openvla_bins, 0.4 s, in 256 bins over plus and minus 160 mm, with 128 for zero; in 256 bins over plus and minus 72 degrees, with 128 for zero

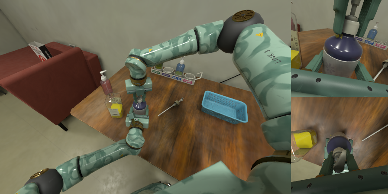R -30 14 537, -1 67 74, 98 -14 14, 29. L -31 58 600, 8 -64 76, 100 8 -4, 71. Base. Head -20 48. Camera 556, 0 -67 -74

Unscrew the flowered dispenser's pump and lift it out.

128 128 129 128 106 103 55 128 128 128 128 128 128 152 128 128 128 128 128
